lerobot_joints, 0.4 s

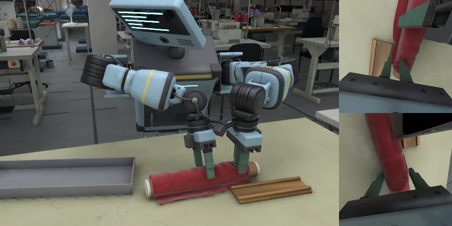R joints 145 10 -109 87 89 -65 -20, 606 14 41, 38 9 -92, 91 14 39, 70. L joints 141 18 -102 69 -74 88 -34, 627 110 63, 0 -1 -100, -99 -12 0, 20. Torso joints 260. Base. Camera 1289 -184 509, -92 13 -37, 14 99 0
{"right_j1.pos": 145.4, "right_j2.pos": 9.8, "right_j3.pos": -109.4, "right_j4.pos": 87.0, "right_j5.pos": 89.3, "right_j6.pos": -64.9, "right_j7.pos": -20.2, "right_grip.pos": 64, "left_j1.pos": 140.8, "left_j2.pos": 17.9, "left_j3.pos": -102.2, "left_j4.pos": 69.2, "left_j5.pos": -74.1, "left_j6.pos": 87.8, "left_j7.pos": -33.6, "left_grip.pos": 18, "t1.pos": 259.9, "forward.pos": 0.0, "left.pos": 0.0, "turn_left.pos": 0.0}

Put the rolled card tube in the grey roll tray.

{"right_j1.pos": 144.1, "right_j2.pos": 9.1, "right_j3.pos": -110.3, "right_j4.pos": 85.6, "right_j5.pos": 88.5, "right_j6.pos": -63.6, "right_j7.pos": -20.5, "right_grip.pos": 64, "left_j1.pos": 140.7, "left_j2.pos": 17.9, "left_j3.pos": -102.2, "left_j4.pos": 69.3, "left_j5.pos": -74.2, "left_j6.pos": 87.6, "left_j7.pos": -33.5, "left_grip.pos": 18, "t1.pos": 259.6, "forward.pos": 0.0, "left.pos": 0.0, "turn_left.pos": 0.0}
